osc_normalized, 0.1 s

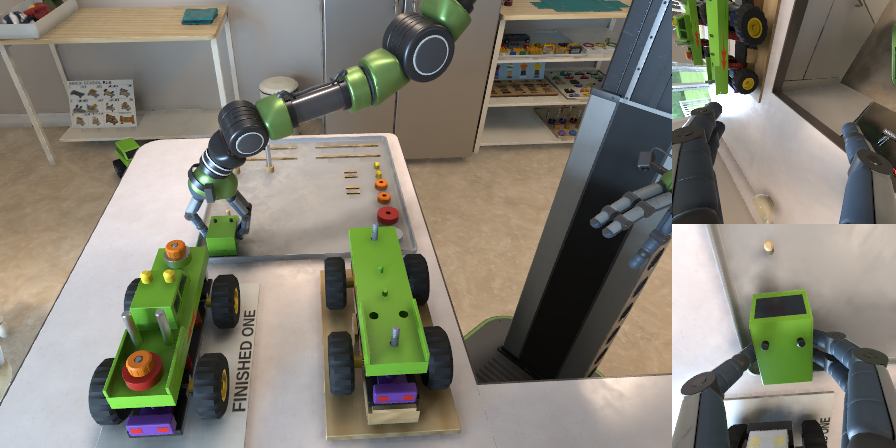R 677 -435 957, 0 0 -100, -81 58 1, 50, tips 0 -34 145, 12 34 147, -12 34 146. L 298 140 1100, 65 -24 -72, -68 25 -69, 126, tips 0 75 145, 12 -74 147, -12 -74 147. Base. Camera 965 287 1567, -49 -61 -63, -78 63 0

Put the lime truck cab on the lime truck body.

[0.000, 0.000, 0.000, 0.000, 0.000, 0.000, 0.44, 0.000, 0.000, 0.000, 0.000, 0.000, 0.000, 0.000, 0.000, 0.000, 0.000, 0.000, 0.000, 0.000, 0.000, 0.000, -1.00, 0.000, 0.000, 0.000, 0.000, 0.000, 0.000, 0.000, 0.000, 0.000, 0.000, 0.000, 0.000]
